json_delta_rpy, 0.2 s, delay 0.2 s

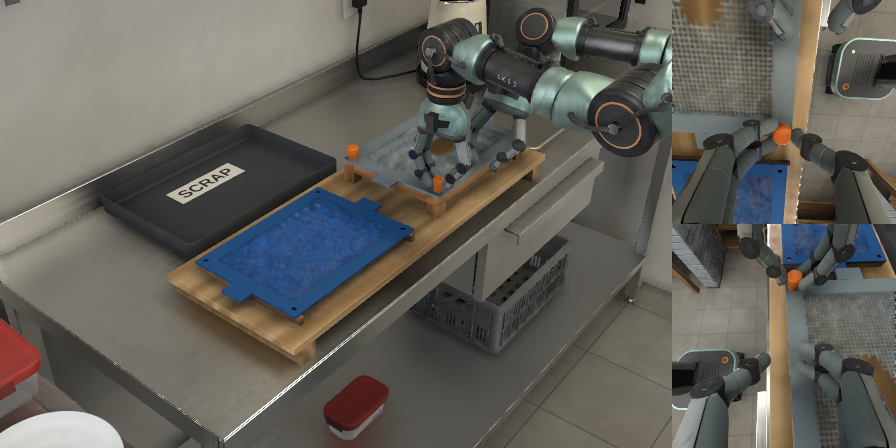R 596 19 1012, 2 58 -81, 100 0 3, 28, tips 0 -23 145, 12 22 147, -12 22 146. L 613 132 1016, 0 0 -100, -100 0 0, 12, tips 0 15 145, 12 -15 147, -12 -14 147. Base. Camera -27 1151 1715, 54 -63 -55, -76 -64 -1

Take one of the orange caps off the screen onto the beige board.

{"right": {"grip": 0.32}, "left": {"position": {"x": -0.6, "y": 0.5, "z": 12.3}, "grip": 0.00}}
